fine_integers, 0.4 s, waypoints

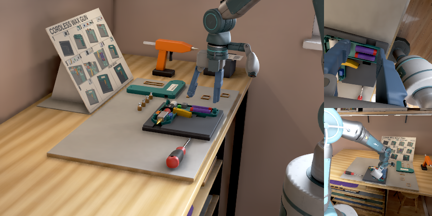R 415 -264 75, -1 -1 -100, -100 7 1, 66. Base. Camera 201 1349 628, 22 -91 -35, -97 -25 5
41503,-26408,7477,21315,-22912,-36,6590,0,0,0

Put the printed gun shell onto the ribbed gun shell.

45339,-29161,8131,11784,-28948,199,5904,-2,7,0
